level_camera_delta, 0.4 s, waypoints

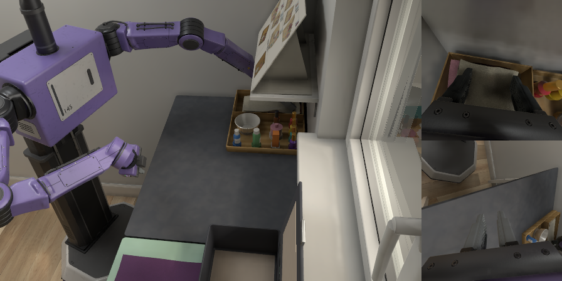R -301 933 960, 9 82 56, 12 -57 81, 23. L 272 1010 1382, 69 71 -11, -16 0 -99, 70. Base. Camera 1829, -5 66 75, 100 7 0

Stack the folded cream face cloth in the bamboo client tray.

R500500500 L446456510498500487500 B500500500
